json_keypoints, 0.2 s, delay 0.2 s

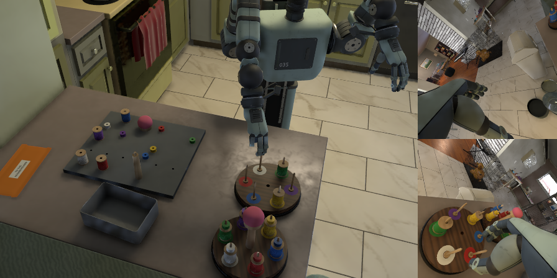R 545 -211 139, 0 0 -100, 100 6 0, 42, tips 12 12 105, 20 66 105, 5 67 106, -8 34 55. L 446 168 280, 0 0 -100, -96 -29 0, 81, tips 13 10 103, 18 -89 104, 3 -89 105, -11 -90 102. Base. Camera 1383 -436 910, -75 7 -66, 9 100 0
{"right": {"points": [545.1, -210.9, 258.7, 513.8, -212.8, 138.7, 575.9, -209.0, 138.6], "thumb": [12.5, 11.7, 104.7], "index": [20.4, 66.2, 105.2], "middle": [4.9, 66.8, 105.6], "ring": [-8.2, 34.0, 55.1]}, "left": {"points": [446.0, 168.6, 400.3, 398.0, 153.5, 280.4, 494.2, 182.8, 280.3], "thumb": [12.6, 10.3, 103.3], "index": [17.7, -89.0, 104.3], "middle": [3.4, -89.5, 105.3], "ring": [-10.6, -90.1, 102.1]}, "base": [0.0, 0.0, 0.000]}

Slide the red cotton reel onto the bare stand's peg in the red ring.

{"right": {"points": [529.0, -310.0, 270.5, 497.9, -307.3, 150.5, 559.8, -312.0, 150.4], "thumb": [12.5, 11.5, 104.6], "index": [20.3, 66.4, 105.2], "middle": [4.9, 66.9, 105.6], "ring": [-8.2, 33.9, 54.5]}, "left": {"points": [446.4, 168.1, 400.2, 398.3, 153.1, 280.3, 494.5, 182.5, 280.2]}, "base": [0.1, 0.0, 0.000]}
